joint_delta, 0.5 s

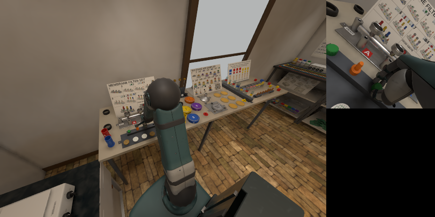R joints 15 21 127 -5 0, 537 -115 44, 0 0 -100, 96 -27 0, 14, tips 15 32 124, 24 59 126, 6 63 125. Torso joints 549. Base. Head -38 41. Camera 7 121 709, 60 -47 -65, -62 -79 0

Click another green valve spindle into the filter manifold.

R501462491547499486t501512496i499493498m501494497 B500500500
